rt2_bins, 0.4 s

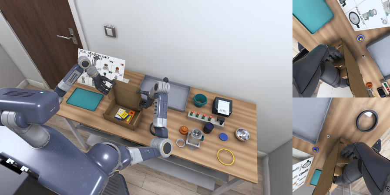R 565 -141 215, 12 90 -42, -8 -41 -91, 70, tips 15 6 125, 21 90 126, 4 92 125, -12 92 122, -27 92 108. L 566 69 214, 12 -90 -41, 8 -41 91, 70, tips 15 -6 125, 21 -88 125, 4 -92 125, -12 -91 122, -28 -92 108. Base. Camera -63 -433 1123, 56 23 -80, 39 -92 1

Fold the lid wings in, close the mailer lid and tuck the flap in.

0 123 113 128 132 129 128 59 128 125 127 128 129 128 127 129 128 128 128 128 128 128 128 123 143 129 124 128 128 68 128 129 128 128 127 128 128 128 128 128 128 128 128 127 127 128 128 128
